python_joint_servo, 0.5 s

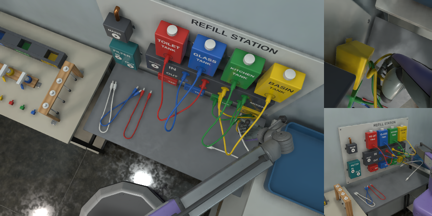R joints 46 81 318 37 -93 70, 693 -428 881, 47 85 -25, -11 -22 -97, 0, tips 17 37 105, 19 58 104, 7 33 70, -8 29 64, -17 31 56. Torso joints 667. Base. Camera 377 -174 2017, 25 6 -97, 23 -97 -1
arm.servo_j([0.802, 1.409, 0.318, 0.645, -1.619, 1.223])
arm.gripper.move(0.000)
arm.move_thumb(0.017, 0.037, 0.105)
arm.move_index(0.019, 0.058, 0.104)
arm.move_middle(0.007, 0.033, 0.070)
arm.move_ring(-0.008, 0.029, 0.064)
arm.move_little(-0.017, 0.031, 0.056)
torso.move(0.667)
base.move(0.000, 0.000, 0.000)

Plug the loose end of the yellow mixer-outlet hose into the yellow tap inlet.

arm.servo_j([0.798, 1.424, 0.320, 0.643, -1.630, 1.236])
arm.move_thumb(0.021, 0.063, 0.082)
arm.move_index(0.025, 0.033, 0.081)
arm.move_ring(-0.008, 0.029, 0.063)
arm.move_little(-0.016, 0.031, 0.058)
